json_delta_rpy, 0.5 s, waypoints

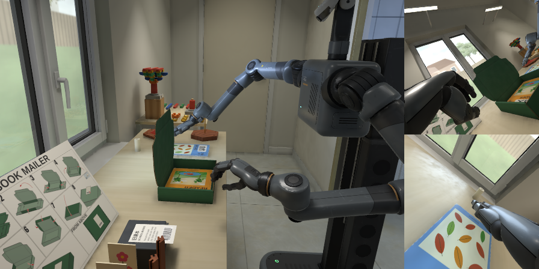R 652 -443 749, 4 3 -100, 100 0 4, 28, tips 58 103 74, 33 142 96, 6 152 102, -21 141 101. L 441 268 868, 65 -40 -64, -54 34 -77, 20, tips 17 -29 123, 25 -65 125, 6 -65 124, -14 -65 121. Base. Camera 467 1025 1242, 5 -96 -29, -100 -6 1

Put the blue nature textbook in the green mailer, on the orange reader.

{"right": {"position": {"x": 10.4, "y": -7.4, "z": -2.0}, "rotation": {"roll": -1.0, "pitch": 0.4, "yaw": -2.5}, "grip": 0.30, "thumb": {"thumb_x": 0.6, "thumb_y": 0.4, "thumb_z": 0.0}, "index": {"index_x": 0.3, "index_y": -0.3, "index_z": 0.5}, "middle": {"middle_x": 0.0, "middle_y": 0.1, "middle_z": -0.2}, "ring": {"ring_x": -0.8, "ring_y": 3.6, "ring_z": -4.5}}, "left": {"position": {"x": 0.0, "y": 0.0, "z": -0.1}, "grip": 0.22, "thumb": {"thumb_x": -0.2, "thumb_y": 0.5, "thumb_z": 0.3}, "index": {"index_x": 0.2, "index_y": -0.1, "index_z": 0.6}, "middle": {"middle_x": 0.0, "middle_y": -0.1, "middle_z": 0.0}, "ring": {"ring_x": -0.1, "ring_y": 0.1, "ring_z": 0.0}}, "base": {"forward": 0.1, "left": 0.0, "turn_left": 0.0}}
